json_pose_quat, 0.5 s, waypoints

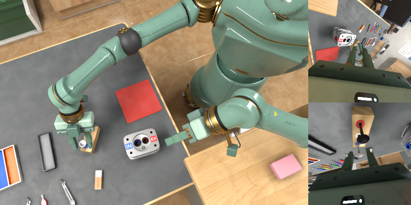R 785 -407 848, 46 28 -84, -54 84 -1, 38. L 672 -140 993, 51 -58 -63, 60 -28 75, 20. Camera 824 -113 1633, -33 -18 -93, -44 90 -1
{"right": {"position": [0.785, -0.407, 0.848], "rotation": [0.271, -0.272, 0.920, 0.072], "gripper": 0.038}, "left": {"position": [0.672, -0.140, 0.993], "rotation": [0.417, 0.796, 0.429, 0.096], "gripper": 0.020}}

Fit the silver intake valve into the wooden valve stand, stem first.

{"right": {"position": [0.781, -0.409, 0.868], "rotation": [0.274, -0.272, 0.920, 0.073]}, "left": {"position": [0.671, -0.140, 0.993], "rotation": [0.418, 0.796, 0.428, 0.096]}}
